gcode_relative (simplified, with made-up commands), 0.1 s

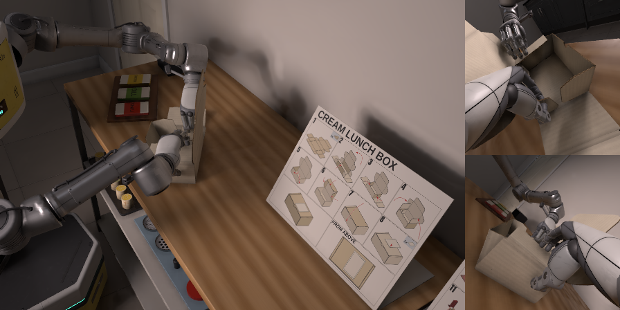R 665 -107 78, 16 59 -79, -4 80 59, 69, tips 12 8 134, 25 94 136, 6 93 135, -11 94 131. L 666 84 44, 0 0 -100, -8 100 0, 0, tips 18 -43 121, 20 -56 123, 7 -49 68, -11 -46 60. Base. Camera 929 -1182 920, -8 79 -60, 99 10 0

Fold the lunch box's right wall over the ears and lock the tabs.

T1 G91 G1 X0.2 Y-1.6 Z1.8 A2.7 B2.0 C1.7 S69.0
T1 M100 (index) 0.0 1.5 -0.1
